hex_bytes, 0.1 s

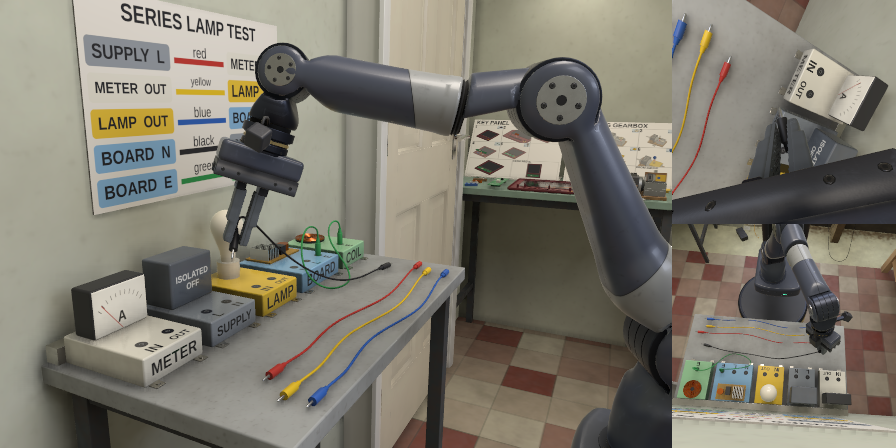R -134 179 721, -31 95 -8, -91 -32 -27, 11. Base. Camera 356, 0 22 98, 100 0 0

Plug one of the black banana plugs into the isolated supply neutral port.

7948037D17EE72E6E0FFF800800800
